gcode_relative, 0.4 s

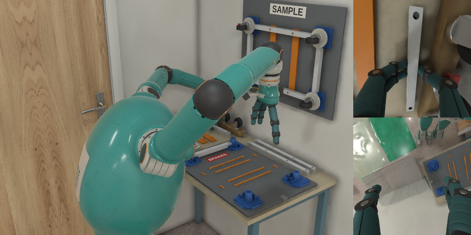R 366 -243 1191, 0 0 -100, 0 100 0, 126, tips 0 -75 146, 12 74 147, -12 74 147. L 466 648 819, 12 5 -99, 90 42 13, 19, tips 0 19 145, 12 -17 146, -12 -17 146. Base. Camera -112 -1285 1691, 17 91 -38, 98 -20 -3

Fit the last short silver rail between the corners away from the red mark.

T2 G91 G1 X0.0 Y-0.1 Z18.1 A0.0 B0.0 C0.0 S0.2
T2 M100 (thumb) 0.0 -29.4 -16.1
T2 M100 (index) 0.0 22.5 -10.0
T2 M100 (middle) 0.0 22.5 -10.1
